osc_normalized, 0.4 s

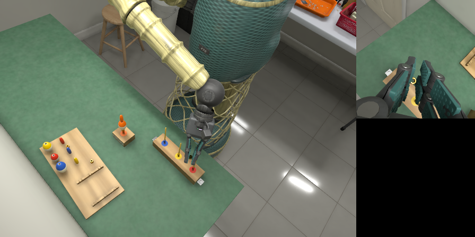R 649 306 989, 48 26 -84, 47 -88 0, 12. Base. Camera 1005 439 1735, -48 -30 -82, -67 73 13

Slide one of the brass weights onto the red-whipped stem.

[-0.139, 0.077, -0.050, -0.001, 0.000, 0.018, 0.88, 0.000, 0.000, 0.000]
